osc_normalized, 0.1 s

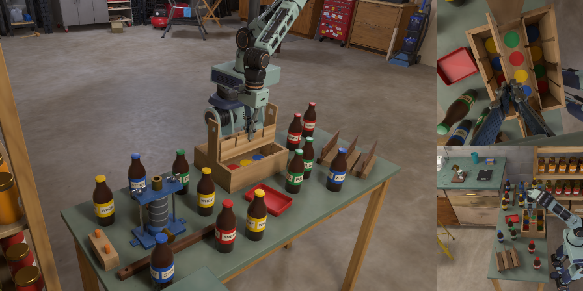R 349 -353 169, 0 1 -100, -99 13 0, 5. Base. Camera 1082 -1294 779, -60 63 -49, 71 70 5

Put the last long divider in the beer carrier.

[0.002, 0.000, -0.056, 0.000, 0.000, 0.000, 1.00, 0.000, 0.000, 0.000]
